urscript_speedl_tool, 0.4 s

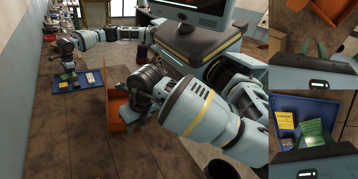R -386 551 750, -10 99 -9, -64 0 77, 57. L 31 411 289, -5 100 5, 82 1 57, 30. Base. Camera 574, 5 64 77, 100 -7 0

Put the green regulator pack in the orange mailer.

speedl(in_tool([-0.121, -0.123, -0.131, -0.03, 0.00, 0.17]), a=5) # right
rq_move(127) # right
speedl(in_tool([0.000, 0.000, 0.000, 0.00, 0.00, 0.00]), a=5) # left
rq_move(186) # left
set_base([0.000, 0.000, 0.000])
